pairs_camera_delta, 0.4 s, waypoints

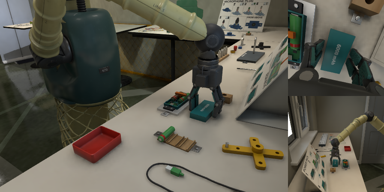R 207 40 755, 6 91 42, 78 22 -58, 71. Camera 388, -6 -90 -42

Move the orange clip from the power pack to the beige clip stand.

position x=-1 y=-5 z=-2 rotation rx=+0.1 ry=+0.9 rz=+0.1 grip=-1
